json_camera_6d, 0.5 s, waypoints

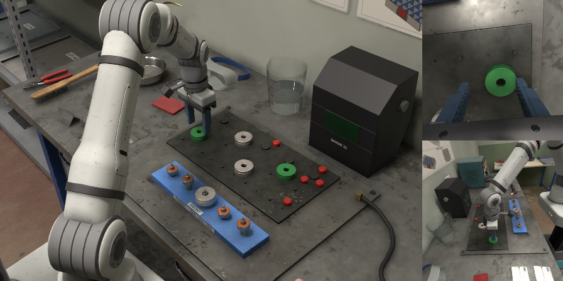R -34 -45 1455, 6 79 61, -64 -44 63, 60. Base. Camera 1823, -5 -79 -61
{"arm": {"position": [-0.034, -0.045, 1.455], "rotation": [-0.768, 0.426, -0.479, -0.638, -0.438, 0.634], "gripper": 0.060}, "base": [0.000, 0.000, 0.000]}

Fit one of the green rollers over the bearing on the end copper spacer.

{"arm": {"position": [-0.034, -0.048, 1.468], "rotation": [-0.774, 0.421, -0.474, -0.631, -0.442, 0.637], "gripper": 0.060}, "base": [0.000, 0.000, 0.001]}
